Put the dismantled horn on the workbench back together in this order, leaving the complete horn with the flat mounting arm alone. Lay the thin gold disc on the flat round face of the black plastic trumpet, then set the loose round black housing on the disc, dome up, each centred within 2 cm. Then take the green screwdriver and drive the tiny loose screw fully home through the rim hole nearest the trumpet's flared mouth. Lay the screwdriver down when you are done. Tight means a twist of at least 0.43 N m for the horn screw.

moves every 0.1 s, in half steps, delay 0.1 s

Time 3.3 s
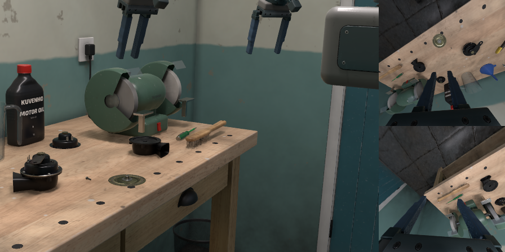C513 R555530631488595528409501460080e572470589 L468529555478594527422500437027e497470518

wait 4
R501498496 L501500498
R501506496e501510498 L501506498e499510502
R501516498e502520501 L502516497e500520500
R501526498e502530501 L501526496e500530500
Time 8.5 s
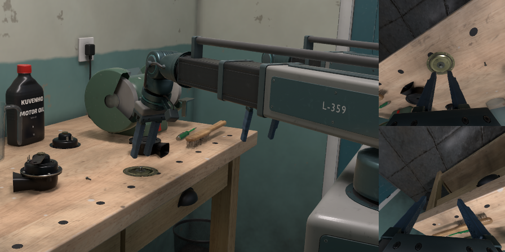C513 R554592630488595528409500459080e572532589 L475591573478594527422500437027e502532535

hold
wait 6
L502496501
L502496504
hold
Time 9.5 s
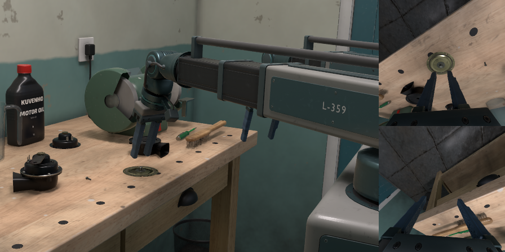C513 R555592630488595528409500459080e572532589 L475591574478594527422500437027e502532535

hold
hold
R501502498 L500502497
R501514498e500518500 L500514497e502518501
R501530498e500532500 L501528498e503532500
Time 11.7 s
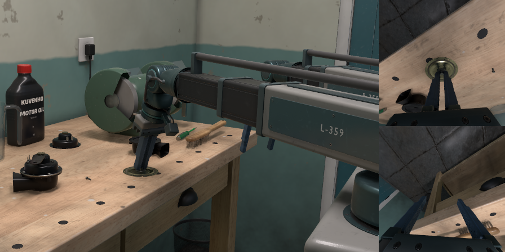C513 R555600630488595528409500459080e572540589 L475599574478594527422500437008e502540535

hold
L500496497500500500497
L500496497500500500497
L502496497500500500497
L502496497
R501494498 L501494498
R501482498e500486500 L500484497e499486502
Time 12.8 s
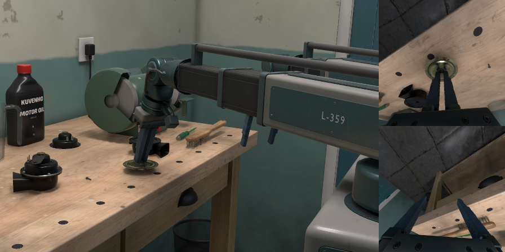C513 R555593631487595529409500459080e572532589 L475592574477593528422500437008e503532535

R501444496e501458496 L501444496e502458497
R500452497e498458503 L500454497e498458503
R501470498e498470506 L501470498e495470506
L501488498
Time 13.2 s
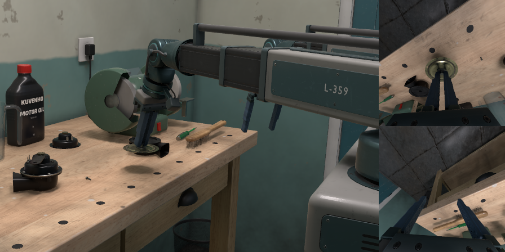C513 R555583630488595528409500459080e572523589 L475582574478594527422500437008e502523535

hold
hold
hold
L500496517500502500500
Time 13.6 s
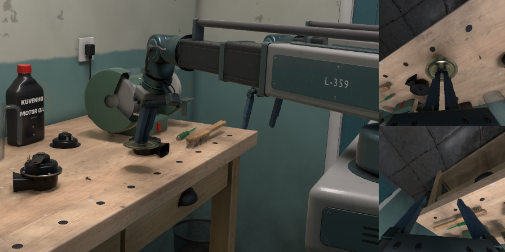C513 R555583630488595528409500459080e572523589 L475582574478594527422500437008e502523535

L497496540500506500500
L497496565500512500500
L496496582500514500500
L498496590500514500500
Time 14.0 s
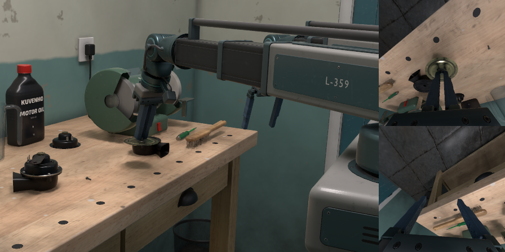C513 R555583630488595528409500459080e572523589 L474582588480594529418500443008e499523548

L498496590500516500500
L499496589500516500500
L498496586500514500500
L499496569502512501500
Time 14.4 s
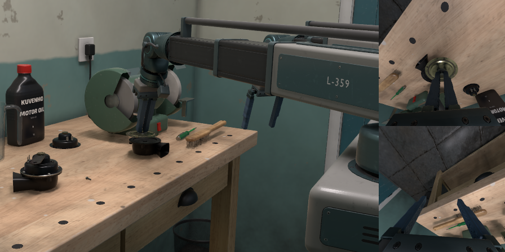C513 R555583630488595528409500459080e572523589 L474582608483594530412499453008e496523566

L497494548503508500500
L501494523
hold
hold
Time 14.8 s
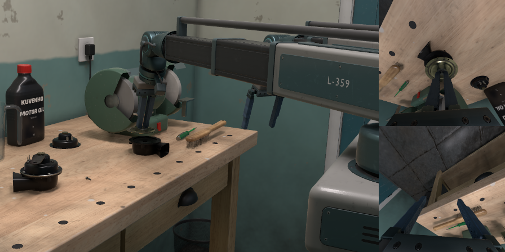C513 R555583630488595528409500459080e572523589 L473582615484594532410500456008e494523572

hold
hold
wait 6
L507496498500502500500
L513496500500504500500
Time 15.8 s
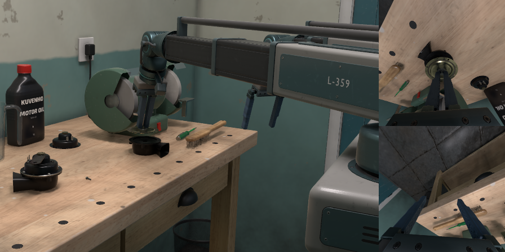C513 R555583631488595528409500459080e572523589 L474582615485594532410500456008e494523572

L510496500
hold
hold
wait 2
R500500497 L500500497
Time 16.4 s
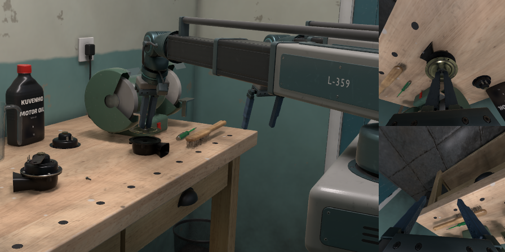C513 R555583630488595528409500459080e572523589 L475582615485594532410500457008e495523572

R500512497e500516500 L500514497e500516500
R501526498e500530500 L502526497e502530501
R501532498e500536500 L502532497e502536501
R502522497e500526500 L501522498e500526500
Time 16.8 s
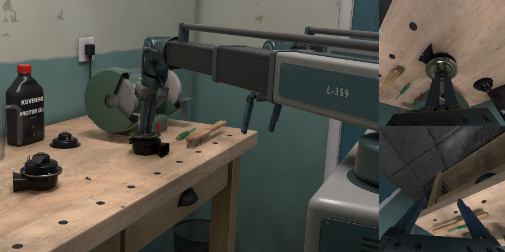C513 R555588631488595528409500459080e572527589 L475587615485594532410500457008e495527573

R501506496e501512498 L500506497e499512502
hold
hold
R501496498
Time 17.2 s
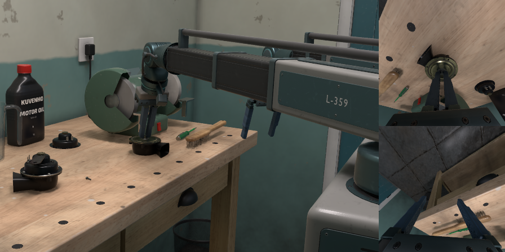C513 R555590630488595528409500459080e572530589 L475589615485594532410500457008e495530572

hold
L502498497500500500507
hold
hold
hold
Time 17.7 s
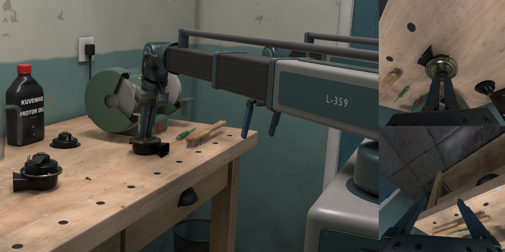C513 R555590631488595528409500459080e572530589 L475589615485594532410500457015e495530573

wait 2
R501494496 L500494497
R501484496e500488500 L500484497e500488500
R501468498e500472500 L500468497e500472500
R501456498e500460500 L502456497e500460500
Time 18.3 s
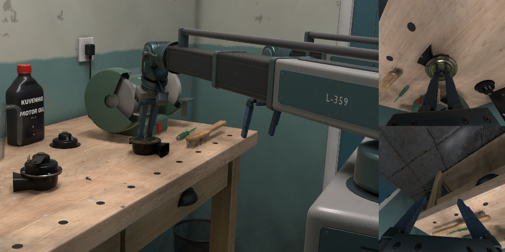C513 R555588630488595528409500459080e572527589 L475587615485594532410500457015e495527573

R501454498e500458500 L502454497e502458501
R501464496e500468500 L501464498e500468503
R500482497
hold
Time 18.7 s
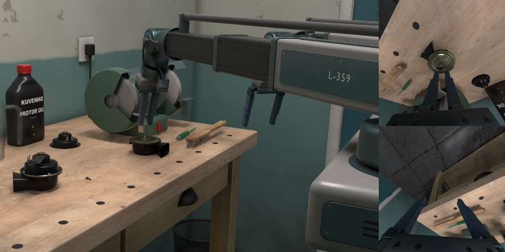C513 R555581630488595528409500459080e572521589 L475580615485594532410500457015e495521573

hold
R502496497
hold
hold
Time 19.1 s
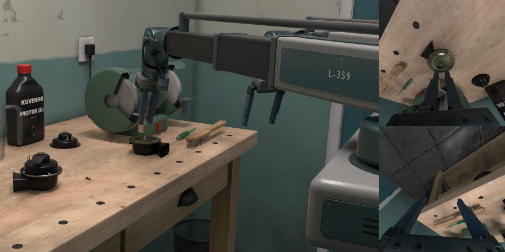C513 R555581631488595528409500459080e572521589 L475580615485594532410500457015e495521573

hold
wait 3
R482496487 L507496478
R461496476500498500496 L516496455
R440494463502494501500 L524496431500498500500
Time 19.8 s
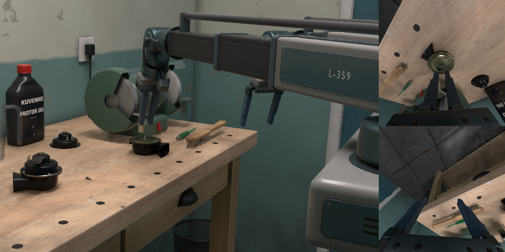C513 R550581628487595528409500459080e569521587 L476580611485594532410500457015e497521568

R423494456502494501493 L528496416498496499500
R416494452500494500500 L531496408498494499500
R415496454500494500497 L531498408
R415496457502494501500 L531498408498496499500
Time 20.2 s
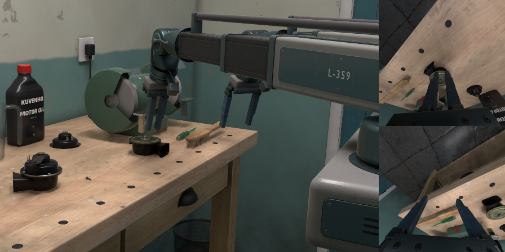C513 R533580619486595528411501455070e555521580 L483580592484594531411500454015e504521550

R414496458500492503497 L531498408498496499500
R411496462500492503500 L531498408497496500500
R411496466502494501497 L531498408497494500500
R410496471502494501500 L529498410
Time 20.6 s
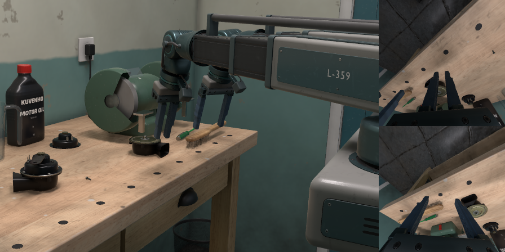C513 R513580611484595528413501450064e539521574 L490580572484594529413500451015e512521532

R409496472500492503497 L532498409498496499500
R407496478500492503500 L532498409498496499500
R406496485502492501496 L531498408498496499500
R406496493500492500500 L531498408498496499500
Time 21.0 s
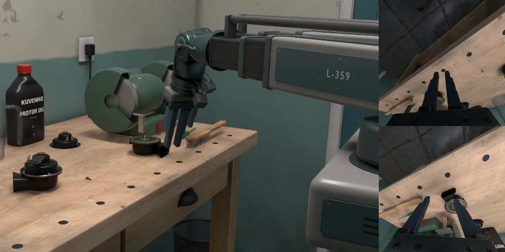C513 R492580606482594528416500445057e522521572 L496580552483595528414500449015e519521513

R405496497499494502497 L532498409498494499500
R406496503500494503500 L532498409
R407496508502492501500 L530498413498496499500
R408496514502492501500 L524498428
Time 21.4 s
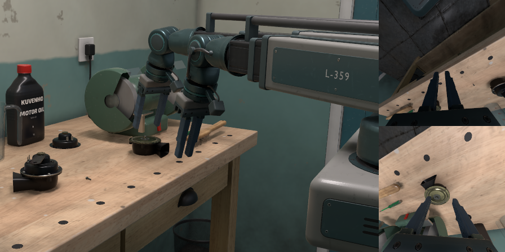C513 R471580607480594527419500441054e503521574 L503580533483595526416500446015e527521495

R409496522502492501500 L517498450500498500500
R411496526500494503500 L509498474
R410496528500494503497 L504498491
R411496533502492501500
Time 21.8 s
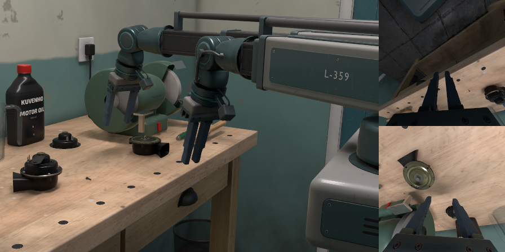C513 R450580613478594527422500437054e484521581 L505580526483595526417500445015e530521489

R414496538502492501500
R416496540502494501500
R416494540502494501500
R416494542502494501500
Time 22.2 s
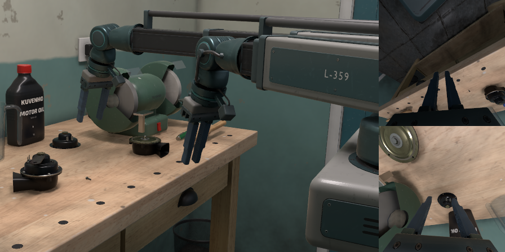C513 R433580620477594526425500434051e471521588 L505580526483595526417500445015e530521489

R421494543502494501500
R435496534
R455496521500496503500
R477494511
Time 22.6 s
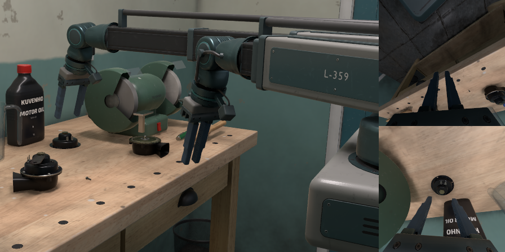C513 R416580629475593526428500430051e452521598 L505580526483595526417500445015e530521489

hold
R501496498500500500500
L501498498
hold
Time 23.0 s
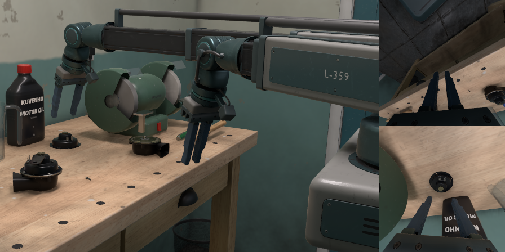C513 R415580630475593525428500430051e452521599 L506580526483595526417500445015e530521489

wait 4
R505496504
R507496508
R504496505
hold
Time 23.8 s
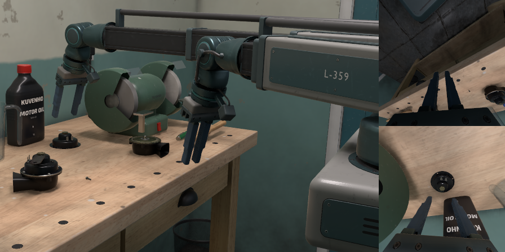C513 R416580631475593525429500430051e452521600 L506580526483595526417500445015e530521489

hold
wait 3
R501506498e498510499 L501508498e500510503
R501522498e498528499 L501524498e500528503
R501538498e497538500 L501540498e498538506
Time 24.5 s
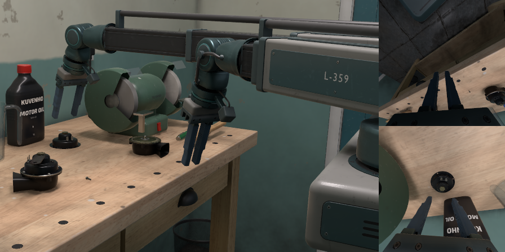C513 R416581631475593526428500430051e452521600 L506582526483595526417500445015e530521489

R501546498e496544502 L501550498e497544508
R503548500e495544504 L501552498e497544508
R503544500502500501500e497544500 L501548498e499544504
R501534498e501540496 L501536498e503540500
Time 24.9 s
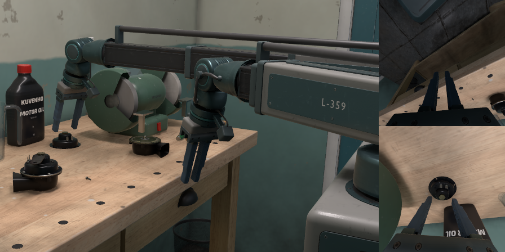C513 R416592631475594525428500430051e452533600 L506593526483595525417500445015e530533489

L501518498
hold
hold
R501496498
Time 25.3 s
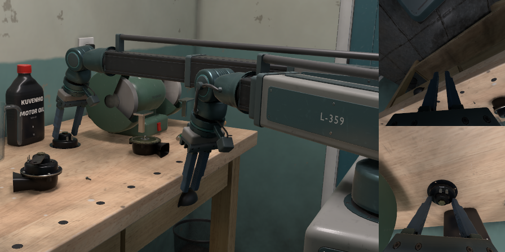C513 R416595631475593526428500430051e452536600 L506596526483595526417500445015e530536489

hold
R501496498500500500492
hold
hold
hold
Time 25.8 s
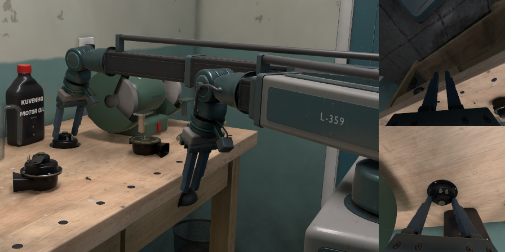C513 R416595631475593526428500430050e452536600 L506596526483595526417500445015e530536489

R501496498500500500492
hold
R501494498500500500492
hold
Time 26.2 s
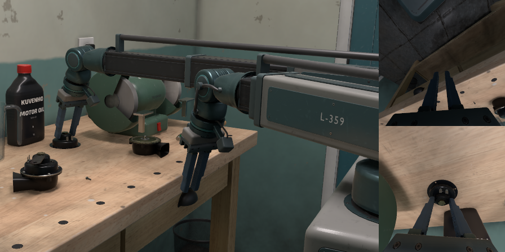C513 R416595631475593526428500430037e452536600 L506596526483595526417500445015e530536489

R501494498500500500492
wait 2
R501492498 L501494498
R501480498e498484499 L501482498e500484503
R501462498e498468499 L501464498e500468503
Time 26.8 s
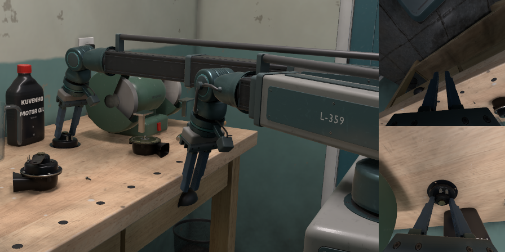C513 R416594631475593526428500430037e452535600 L505595526483595526417500445015e530535489

R501446498e502458497 L501450498e503458500
R501438498e505456494 L501442498e504456498
R501438498e505456494 L501442498e505456496
R501442498e502458497 L502444497e503458500
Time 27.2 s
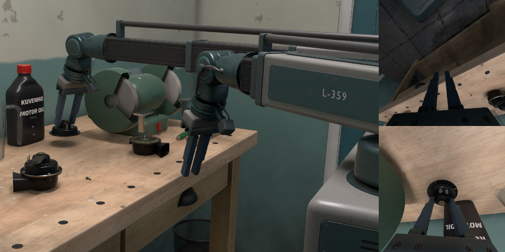C513 R416585631474593527428500430037e453527599 L505586526482595527417500445015e530527488

R501452498e495458504 L501454498e498458506
R501468498e494472505 L501472498e496472509
hold
hold
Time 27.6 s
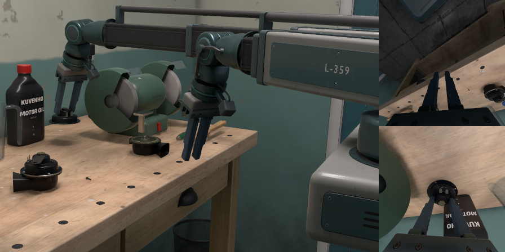C513 R416577631475593526428500430037e452519600 L506578526483595526417500445015e530519489

hold
hold
R523494489500498500500
R544494481500496500500
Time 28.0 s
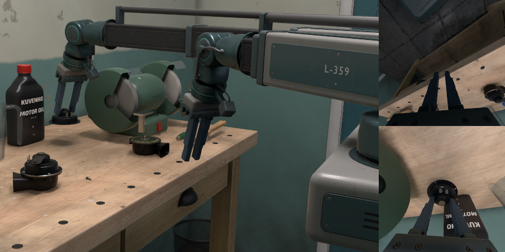C513 R417578631475593526429500430037e454519599 L505579526483595526417500445015e530519489

R565494469500494500500
R580494460500492500500
R586494454500492500500
R586496452501490498500
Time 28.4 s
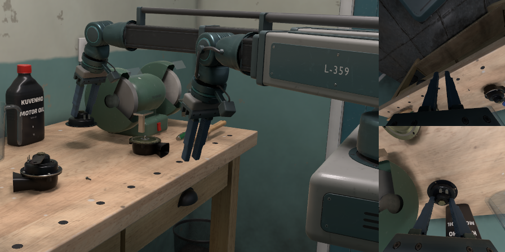C513 R434578623473593524433500426037e471519592 L506579526483595526417500445015e530519489

R585496453500490497500
R585496456498492499500
R588496465500492500500
R592496476500490500500
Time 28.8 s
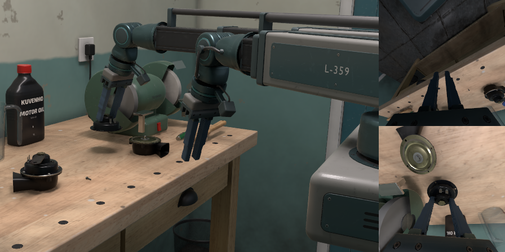C513 R450578614472593523438500422037e485519585 L505579526483595526417500445015e530519489

R594496490500490500500
R592496503500492500500
R574496508498494499500
R553496509
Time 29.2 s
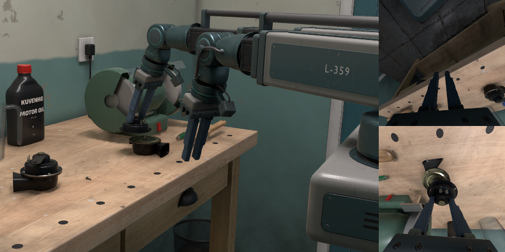C513 R472578614470593520443500418037e509519584 L506579526483595526417500445015e530519489

R526496505501498498500 L501498498
R510496500
hold
hold
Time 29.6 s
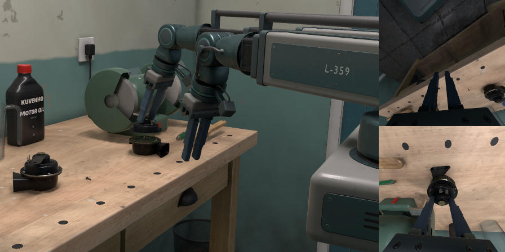C513 R475578615471593520444501417037e512519584 L506579526483595526417500445015e530519489

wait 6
R500496500
R499496502
hold
hold
hold
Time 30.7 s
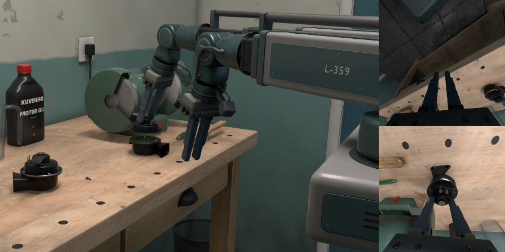C513 R475578615471593520444501417037e511519585 L506579526483595526417500445015e530519489

hold
hold
R502496497
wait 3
R502500497 L501502498
R502512497e501518498 L501514498e500518503
R501526498e501530498 L501528498e500530503
R501532498e500536500 L501534498e502536501
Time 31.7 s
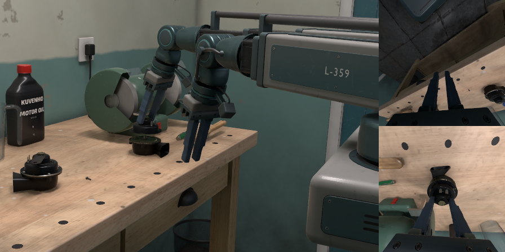C513 R475579615471593520444501417037e512520584 L506580526483595526417500445015e530520489

R501524498e501528498 L501526498e502528501
Re500512500 L502510497e502512501
Le502502501
R501496498500502500500
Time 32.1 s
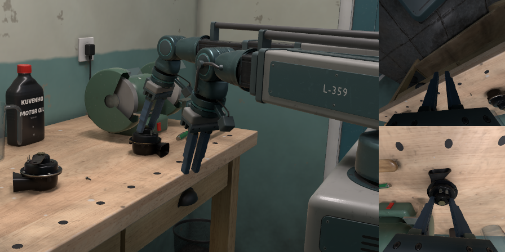C513 R475585615470593520444500417037e512526584 L506586526483595526417500445015e530526489

hold
hold
R501496498500500500510
R501496498500500500509
hold
